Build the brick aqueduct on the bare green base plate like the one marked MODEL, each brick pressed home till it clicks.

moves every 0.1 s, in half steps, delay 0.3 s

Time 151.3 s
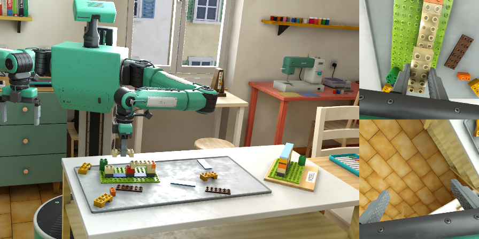C517 R367630624500600500600500491110e293582681 L457659633501600501522500402031e534609685

L500506503
hold
hold
L506502502
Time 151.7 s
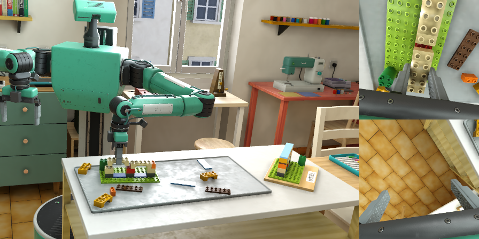C517 R367630624500600500600500491110e293582681 L456664633501600500522500403031e533612685

L512506501501502498500e503496502
L510508503
L503506502500500500500
L499506502
hold
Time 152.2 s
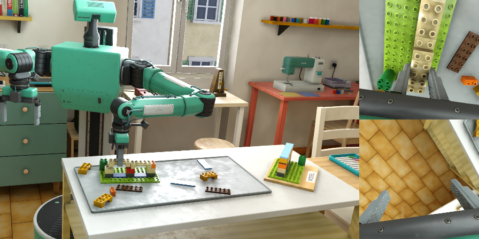C517 R367630624500600500600500491110e293582681 L458665632501600500521500402031e534611685

hold
L499508502
L499516502
L499520502
L499518502
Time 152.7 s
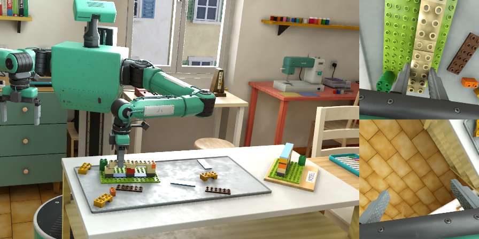C517 R367630624500600500600500491110e293582681 L458666633501600501522500402031e534612686

L499518502
hold
hold
L499510502
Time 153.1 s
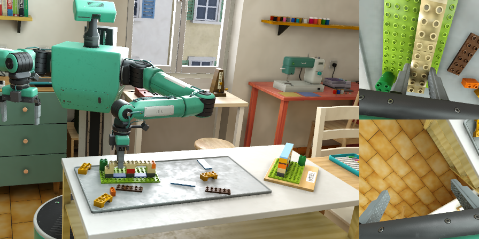C517 R367630624500600500600500491110e293582681 L458667633501600500522500402031e534612686

L499502502500500500515
L499500502
hold
hold
L499492504
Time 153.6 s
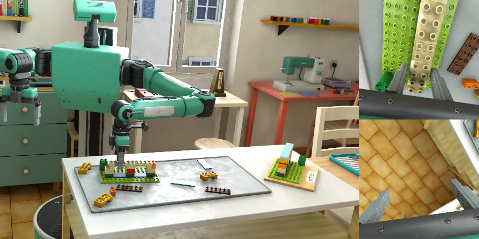C517 R367630624500600500600500491110e293582681 L458668632501600500522500402046e534612686

L499476502
L498456496
L495448469500498500500
L495454439500494500500
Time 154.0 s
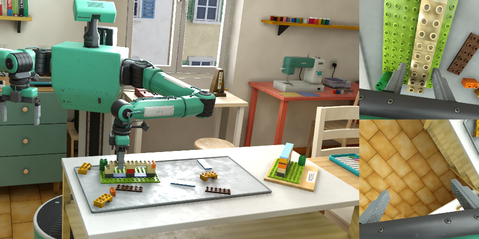C517 R367630624500600500600500491110e293582681 L458666633501600500522500402046e534612686

L494486417500492500500e453490456
L492518405500492500500
L493540404500494500500
L494546407497494500500
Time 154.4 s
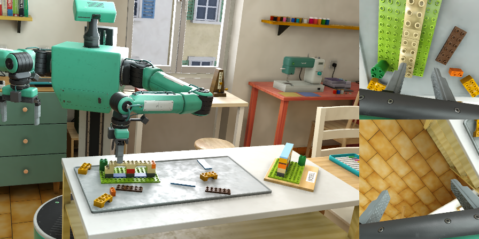C517 R367630624500600500600500491110e293582681 L457658621501600500525500403046e528609680

L495544422497492500500
L495536442498492499500
L496520468
hold
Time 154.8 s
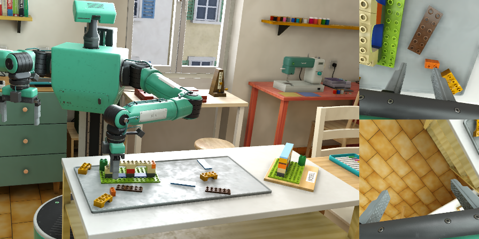C517 R367630624500600500600500491110e293583681 L455667602500600501530501405046e517612672

hold
L500498503
L502502501
L500522500
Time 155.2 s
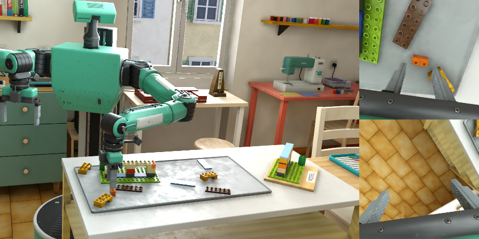C517 R367630624500600500600500491110e293583681 L455670598501600501532500405046e513613670

L499540502e493514500
L498540503500502500500
L500526503
L500514503
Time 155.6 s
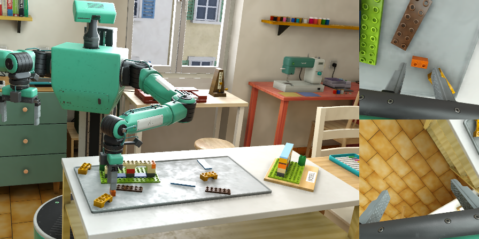C517 R367630624500600500600500491110e293582681 L455674598501600501532500405046e513615670

hold
hold
L499496502500500500460
L499498502500500500460
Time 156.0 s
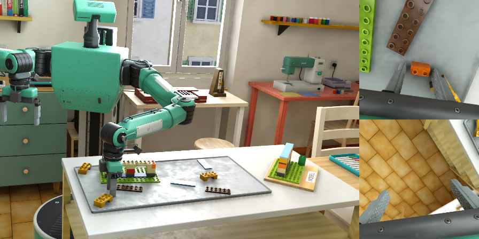C517 R367630624500600500600500491110e293582681 L455678598501600500531500405046e513616671

L499498502500500500460
L499498502500500500490
L499498502500500500490
L500498503499500502490
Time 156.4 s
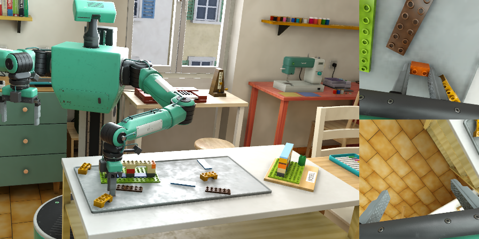C517 R367630624500600500600500491110e293582681 L455678598501600501531500405031e513616670

hold
hold
L499498502
hold
hold
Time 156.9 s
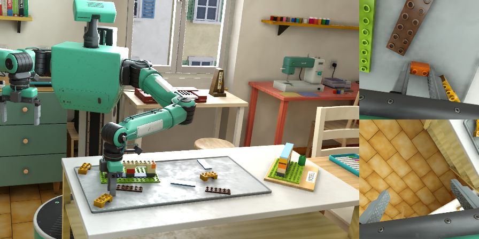C517 R367630624500600500600500491110e293582681 L455678598500600500531500405031e513617671

L499478502
L496454505
L490430525498502499500
L481422550501504498500
L473424572501506498500e525472513
L468440585502508501500e523474512
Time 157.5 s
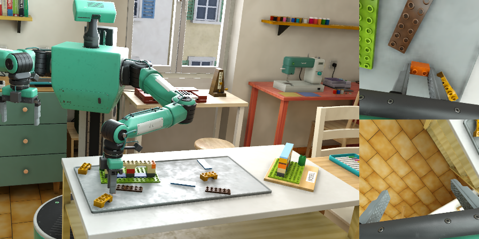C517 R367630624500600500600500491110e293582681 L455672598500600500531500405031e515614671

L464456595502508501500
L464474597502506501500
L467500583501506498500
L475526566501506498500
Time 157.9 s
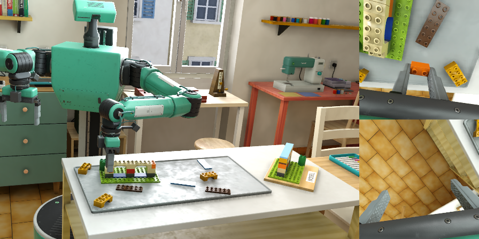C517 R367630624500600500600500491110e293582681 L449658613500600500527499404031e521608675

L486540537
L494538515
L499520502
L499506502
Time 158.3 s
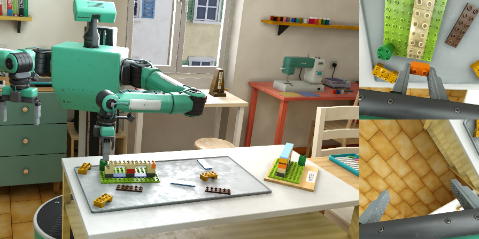C517 R367630624500600500600500491110e293582681 L444660629501600500522499403031e523611677

hold
hold
L506502502
L510506503
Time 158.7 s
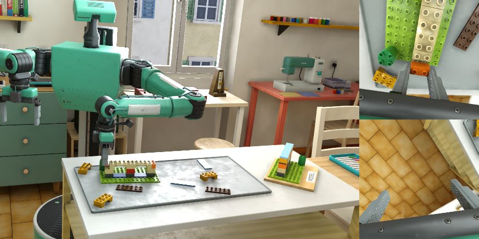C517 R367630624500600500600500491110e293582681 L443664629501600500523500403031e523612677

L509508504
L503506502
L499504502
L499502502
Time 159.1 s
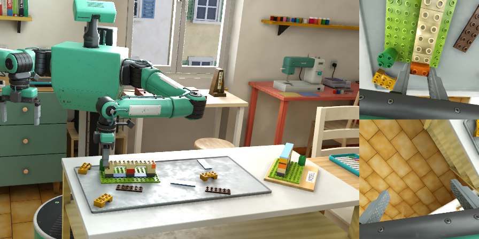C517 R367630624500600500600500491110e293582681 L445665629501600500523500403031e524613678

hold
hold
L499506502
L499512502
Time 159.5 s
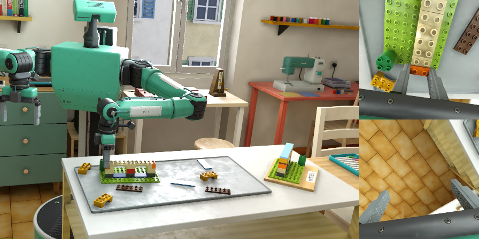C517 R367630624500600500600500491110e293582681 L445666629501600500523500403031e524613678

L499512502
L499510502
hold
hold
L499506502
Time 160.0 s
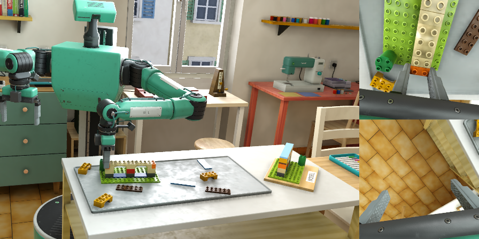C517 R367630624500600500600500491110e293582681 L445667629501600500523500403031e524613678

L499502502500502500515
L499500502
hold
hold
L500492503
